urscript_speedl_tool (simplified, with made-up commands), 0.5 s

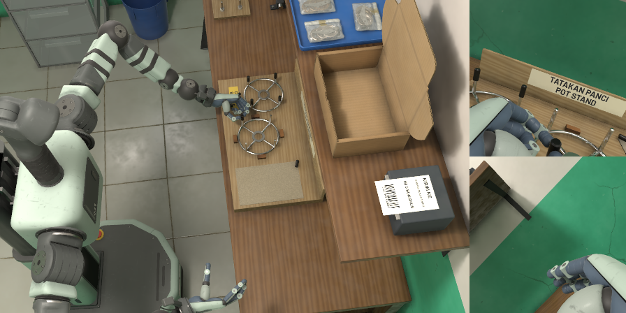R -65 1387 384, 42 -9 90, 91 11 -41, 81, tips 13 -10 103, 18 89 104, 3 90 105, -11 90 102. L -18 1551 945, 54 38 -75, -81 -1 -59, 1, tips 14 -28 91, 15 -48 92, 6 -36 62, -8 -34 55. Base. Camera 1634, -3 89 46, 100 3 0

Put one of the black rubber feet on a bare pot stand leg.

right: speedl(in_tool([0.000, 0.000, 0.000, 0.00, 0.00, 0.00]), a=5)
right: rq_move(0)
right: set_thumb([0.000, 0.000, 0.000])
right: set_index([0.000, 0.000, 0.000])
right: set_middle([0.000, 0.000, 0.000])
right: set_ring([0.000, 0.000, 0.000])
left: speedl(in_tool([-0.025, 0.000, 0.010, 0.00, 0.00, 0.00]), a=5)
left: rq_move(244)
left: set_thumb([0.000, 0.002, 0.001])
left: set_index([0.000, -0.004, 0.001])
left: set_middle([0.000, 0.000, 0.000])
left: set_ring([0.000, 0.000, 0.000])
set_base([0.000, 0.000, 0.000])
